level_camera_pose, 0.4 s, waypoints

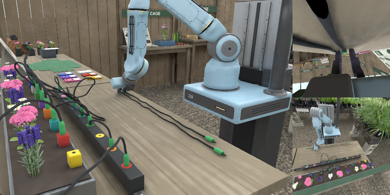R -107 336 1175, -34 72 60, -87 -1 -49, 18. Base. Camera 352, 0 30 95, 100 0 0
R473584544466572560413499451018 B500500500

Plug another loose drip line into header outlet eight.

R473585544465572560413499451001
